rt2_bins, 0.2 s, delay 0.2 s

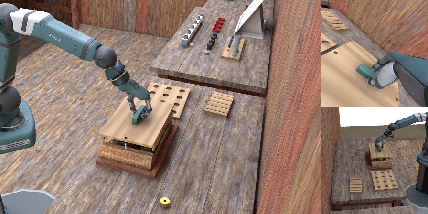R 477 -343 145, 5 2 -100, 71 -71 2, 15, tips 16 31 124, 21 60 126, 4 61 125. Base. Camera 16 -1313 858, 41 73 -54, 89 -46 6

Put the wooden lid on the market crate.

0 128 128 127 128 128 129 254 128 128 128 128 128 128 128 128 128 128 128 128
